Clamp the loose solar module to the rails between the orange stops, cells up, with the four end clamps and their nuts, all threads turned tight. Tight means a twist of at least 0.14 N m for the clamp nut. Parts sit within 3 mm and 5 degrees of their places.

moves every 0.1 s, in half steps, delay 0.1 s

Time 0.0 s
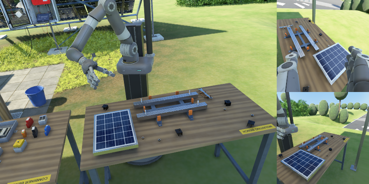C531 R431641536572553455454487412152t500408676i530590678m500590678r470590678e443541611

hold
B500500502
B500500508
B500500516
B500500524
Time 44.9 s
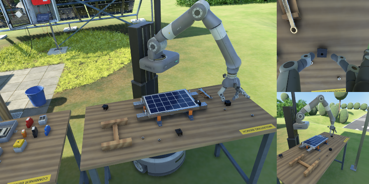C531 R644705545504600500600496507052t500462676i530624657m500537678r470623659e588556568

R500516500
hold
hold
hold
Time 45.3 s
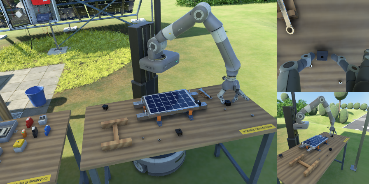C531 R644709545504600500600496507052t500462676i530624657m500537678r470623659e590558567

R498500500t500508500m500491500r500502498
Rt500503500m500495499
Rt500511497i500496503m500482495r500499501
Rt500505500i500500499m500495500r500502498
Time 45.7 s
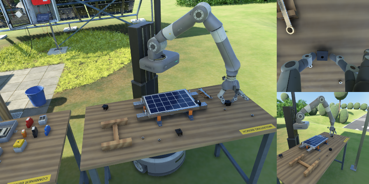C531 R644709545504600500600496507042t500466676i530624657m500531678r470622659e590558567

Ri500501499m500497501
Rt500502500i500502498m500497500
Rt500512497i500497503m500480493r500499500
Rt500521493i500493506m500468486r500496504
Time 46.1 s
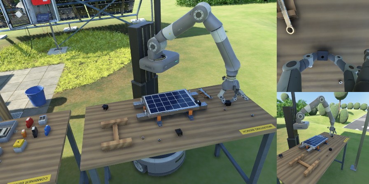C531 R644709545504600500600496507032t500470675i530624658m500525677r470621661e590558567

Rt500519493i500492506m500473488r500493506
Rt500520493i500492506m500474490r500493505
Rt500517495i500492506m500477492r500493505
Rt500515496i500492505m500479493r500493505
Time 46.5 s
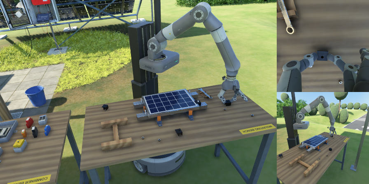C531 R644709545504600500600496507030t500471675i530615664m500524677r470613666e590558567

Ri500492505m500480493r500493505
R500492500500502500500t500513497i500492505m500481494
R502476500t500511496i500492505m500483494r500498501
R493456496500508500500t500511497i500492504m500484495r500501499
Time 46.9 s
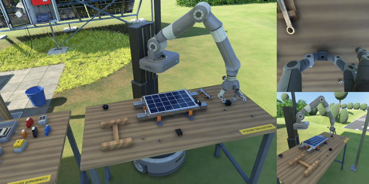C531 R644706545504600500600496506030t500471675i530605671m500525677r470606672e589556568

R477436489500518498500t500509497i500491504m500485495
R450428481497528495500i500492504m500486496
R420430475496534491500m500487496
R399440472496538491500t500508498
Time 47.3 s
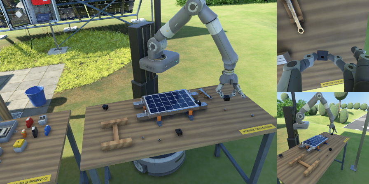C531 R634692542508600497599491487031t500471675i530596676m500525678r470603673e577543573

R387452467496540491500m500488496
R384462468496538491500
R382470470494536493500
R380476471495534495500
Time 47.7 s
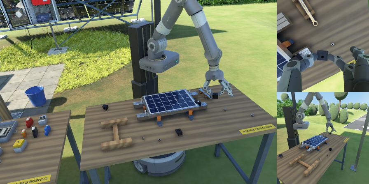C531 R612683535514599491591484462031t500471676i530594676m500525678r470603673e563533576

R381480472497532497500m500489497
R381482472500532498500
R379486473500532500500
R377488475500530502500
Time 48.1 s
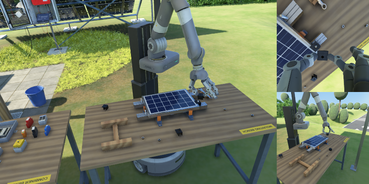C531 R585679529514598485578480441031t500471675i530594676m500525678r470603673e548526580

R378490477503530503500
R376494480505530505500t500507498m500489497
R377496482508528506500
R377498484508528506500m500490497
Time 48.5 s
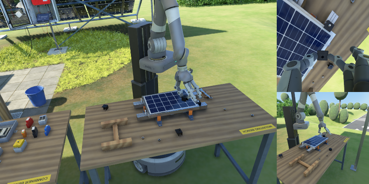C531 R558677525509598485563483424031t500471675i530594676m500525678r470603673e537524582

R377500484509528504500
R376504486509528504500
R374508486509528504500
R376510488511528502500
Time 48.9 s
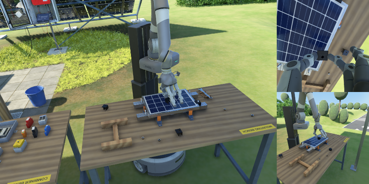C531 R530677522504599490546490412031t500471675i530594676m500525678r470603673e529524580

R376514488510528500500
R384518488506524501500
R401522490504520501500
R424520493502516501500
